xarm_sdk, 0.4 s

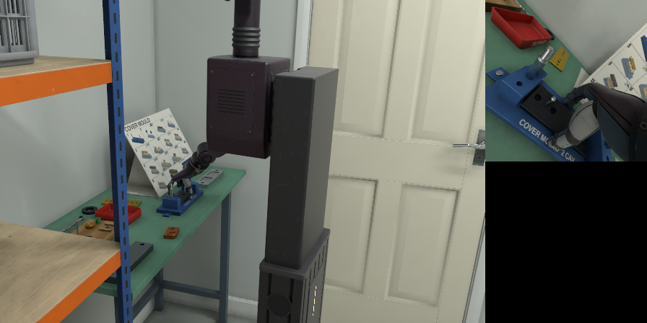R 442 -373 30, 1 -5 -100, 99 10 1, 61, tips 12 1 105, 20 75 106, 5 75 106, -8 36 49, -18 35 44. Base. Camera -370 1015 663, 36 -88 -30, -92 -39 4
arm.set_servo_cartesian([442.3, -372.7, 29.6, 179.5, 2.9, 96.0])
arm.set_gripper_position(647)
arm.move_thumb(12.0, 0.9, 104.9)
arm.move_index(20.1, 74.8, 105.7)
arm.move_middle(4.9, 74.9, 105.9)
arm.move_ring(-8.4, 35.7, 48.7)
arm.move_little(-18.5, 34.6, 43.8)
base.move(0.0, 0.0, 0.0)

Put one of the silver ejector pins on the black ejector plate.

arm.set_servo_cartesian([442.3, -372.5, 29.4, 179.5, 2.9, 96.0])
arm.set_gripper_position(654)
arm.move_thumb(13.0, 1.4, 104.9)
arm.move_index(20.1, 76.7, 105.6)
arm.move_middle(4.8, 77.4, 105.7)
arm.move_ring(-8.3, 33.9, 54.9)
arm.move_little(-18.5, 33.7, 48.1)
base.move(-0.1, 0.1, 0.0)
